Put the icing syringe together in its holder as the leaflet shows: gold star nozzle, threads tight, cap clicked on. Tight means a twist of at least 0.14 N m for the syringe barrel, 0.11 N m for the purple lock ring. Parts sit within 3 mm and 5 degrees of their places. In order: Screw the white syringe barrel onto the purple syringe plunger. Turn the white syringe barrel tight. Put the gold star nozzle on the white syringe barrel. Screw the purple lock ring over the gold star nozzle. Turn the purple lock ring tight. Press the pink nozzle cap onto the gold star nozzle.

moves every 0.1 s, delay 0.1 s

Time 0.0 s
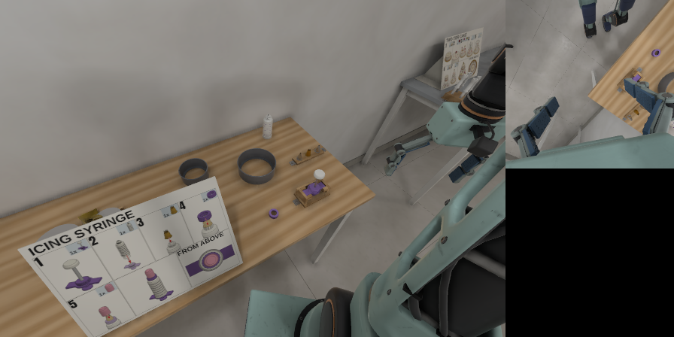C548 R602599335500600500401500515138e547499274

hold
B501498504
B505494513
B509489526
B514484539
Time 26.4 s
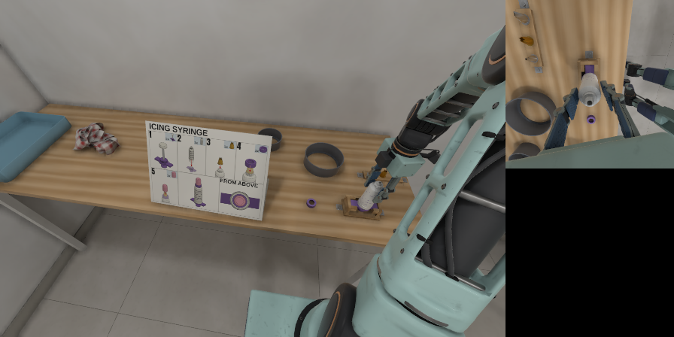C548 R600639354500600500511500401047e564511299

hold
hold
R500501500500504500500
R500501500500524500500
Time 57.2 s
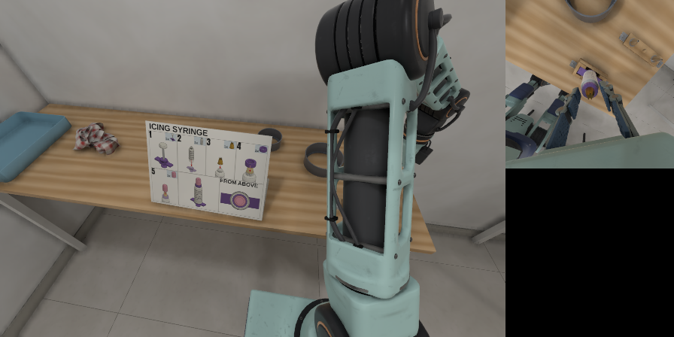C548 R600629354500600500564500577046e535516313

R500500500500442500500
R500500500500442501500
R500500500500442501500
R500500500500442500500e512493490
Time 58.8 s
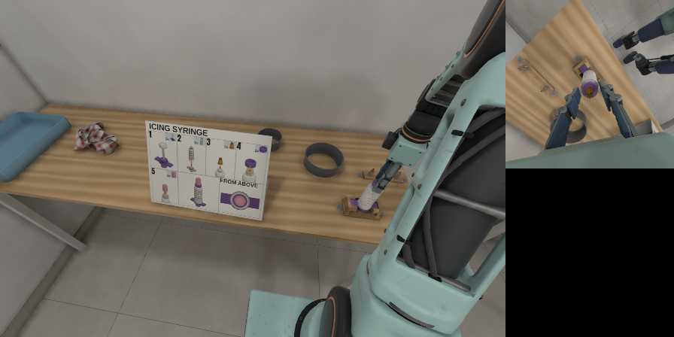C548 R600629354500600499457499410046e556508298

R500500500501446501479
R500500500500466500500e503500498
R500500500500488500500
R499500501500498500500
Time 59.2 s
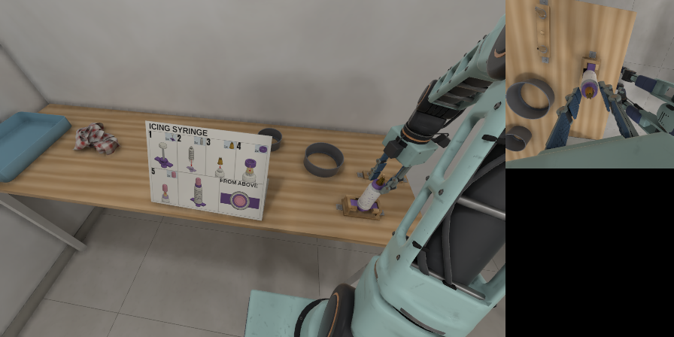C548 R600629354500600500528500404039e559508295

hold
hold
R500500500500504500500
R501501500500524500500
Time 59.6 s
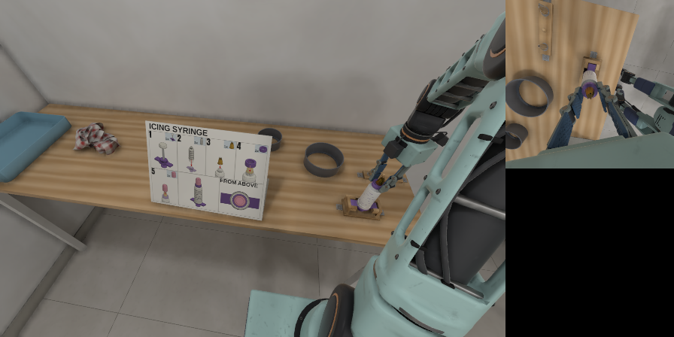C548 R600629354500600500530500405034e559508295

R501501500500546500500
R500501500500556500500
R500501500500557499500
R500501500500557499500
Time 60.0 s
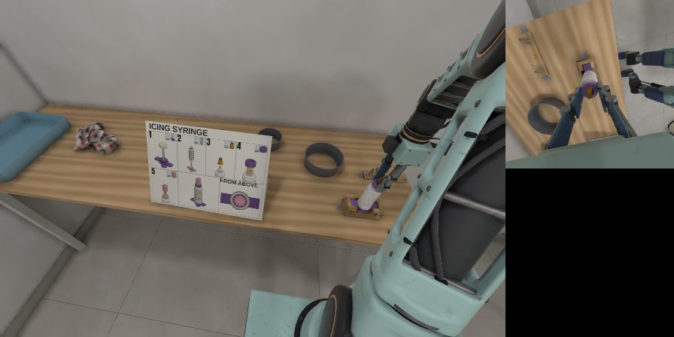C548 R600629354500600500463500407034e556508298

R500501500500557500500
R500501500500558500500e487502509
R500501500500557500500
R500501500500558500500
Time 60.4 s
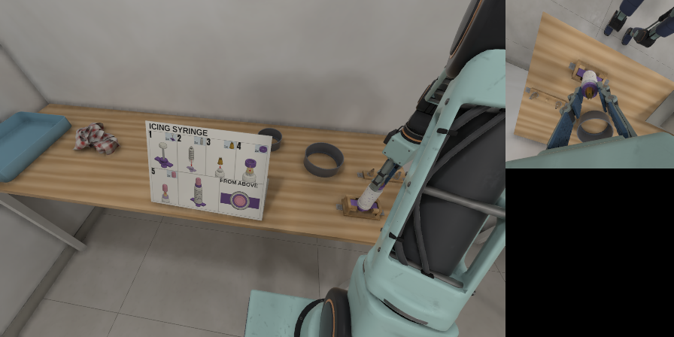C548 R600629354500600500410500457034e552509300

R500501500499558500500
R500501500499557500500
R500501500500557499500
R500501500500558499500e485506511
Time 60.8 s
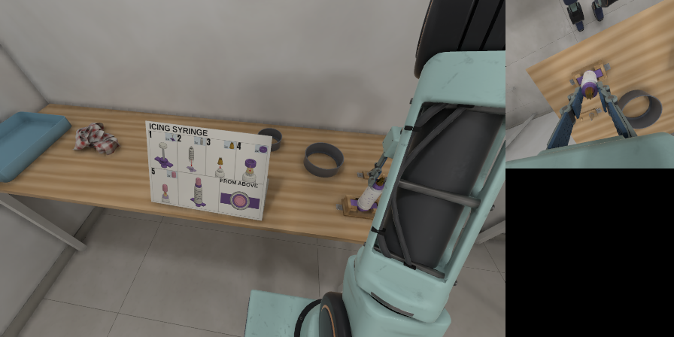C548 R600629354500600500413500550034e546510304

R500501500500558500500
R500501500499557500500
R500501500499557500500
R500501500499558500500
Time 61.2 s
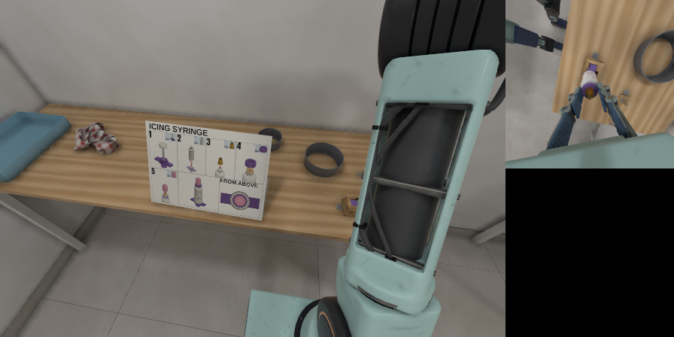C548 R600629354500600500471500596034e541512308

R500501500499557500500e483511515
R500501499500557500500
R500501500500558499500
R500501499499558500500
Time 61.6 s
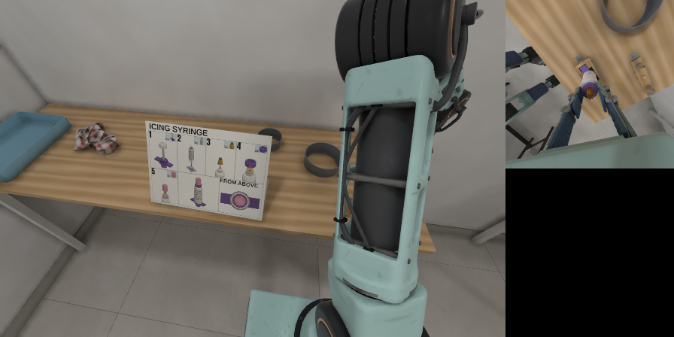C548 R600629354500600501563500578034e533517314

R500501500499558500500e483517517
R500501500499557500500
R500501500499558500500
R500502499500557500500
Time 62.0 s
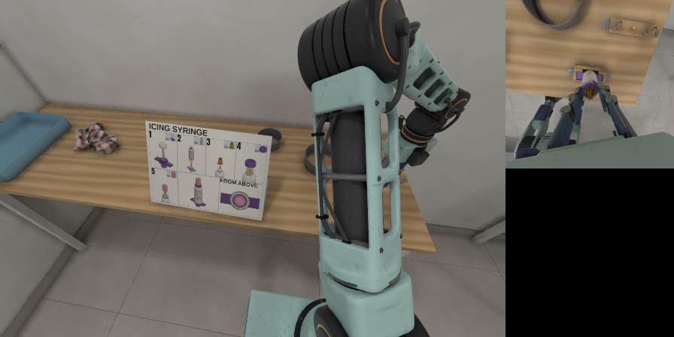C548 R600629354500600500599500513034e528522319

R500502500500555500500e485520515
R500501500499547500500
R500501500499537500500
R500501500500522500500
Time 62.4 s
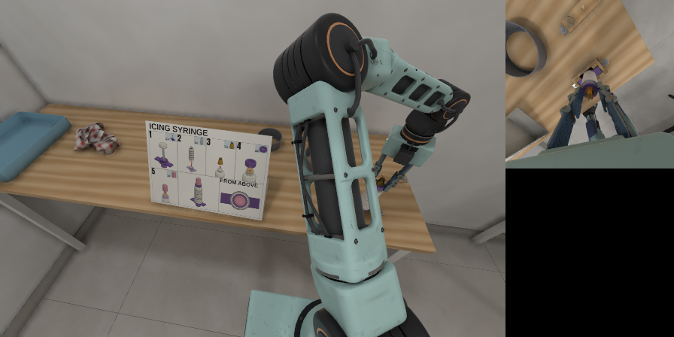C548 R600629354500600500575500433034e521531326

hold
hold
hold
hold
R501501500500507500500
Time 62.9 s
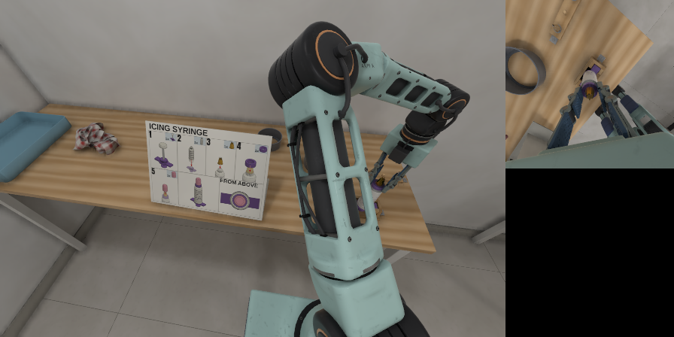C548 R600629354500600500566500425033e521532326

R501501500500512500500
R500501500499510500500
hold
R500501499
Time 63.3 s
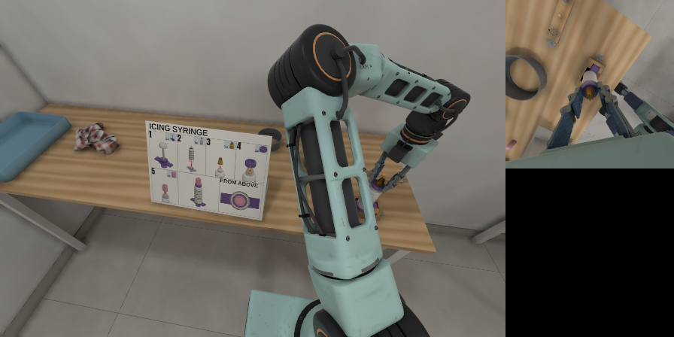C548 R600629354500600500558500418033e520533327

hold
R500501499500501500513
hold
hold
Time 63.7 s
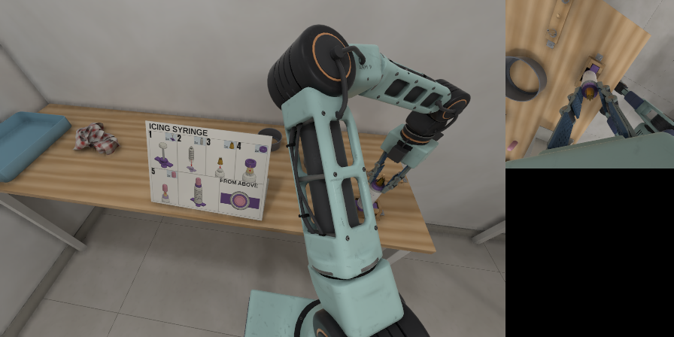C548 R600629354500600500557500418043e520533327

hold
R500497501
R500486500
R500474501
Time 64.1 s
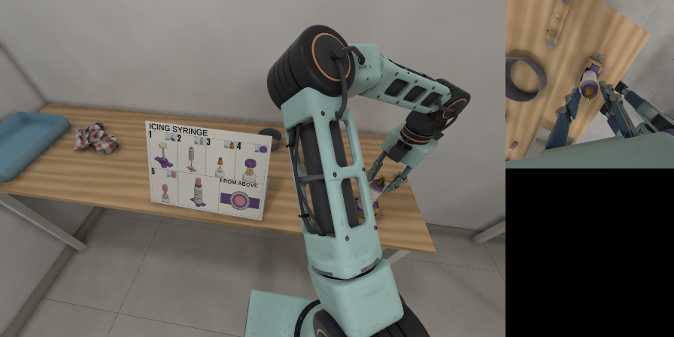C548 R600628354500600500556500417046e520533327

R497468503
R492471507500499500500e493493493
R479482518500495500500e486499495
R465495528499491500500
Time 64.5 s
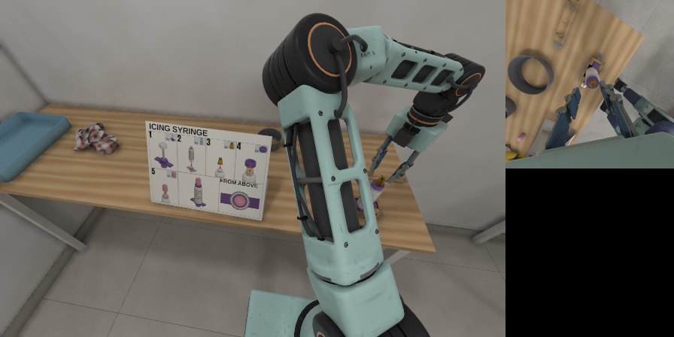C548 R595616358500600500559500419046e516529323

R456505535499483500500
R452509537500475501500
R452511535501469501500
R451511534501464501500
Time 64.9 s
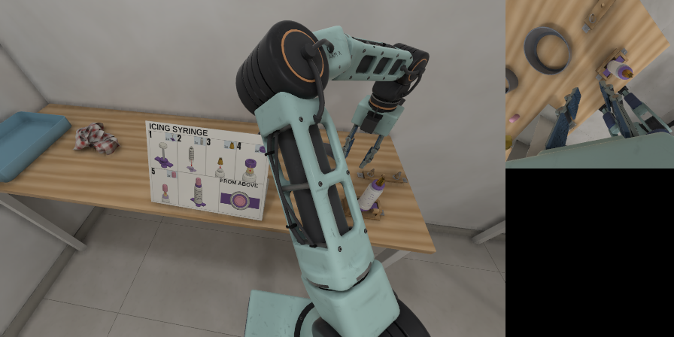C548 R576619373500600499583500444046e508530321

R449511533500462500500
R448511532500462500500e486506498
R448511531501462501500e487507499
R448511530501463501500
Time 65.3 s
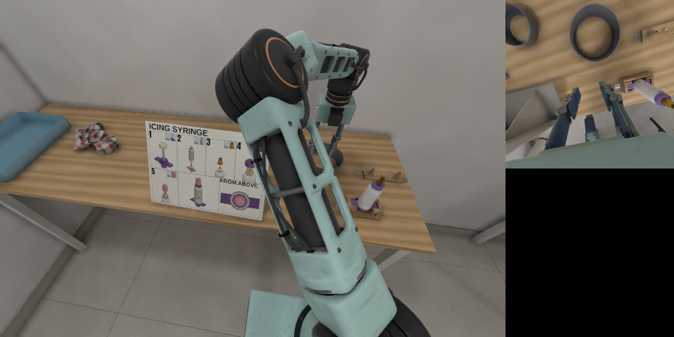C548 R556623386501600499600499491046e503532320

R447511528501463501500
R446511527501463501500
R445511526501462501500
R446510524501463501500
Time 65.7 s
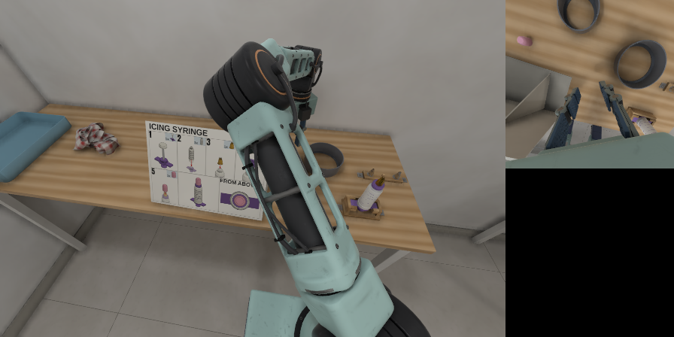C548 R530628399500600499586500552046e499536321

R444511523501462501500e491516506
R444511521501463501500
R444512520500463501500
R445513519501463501500
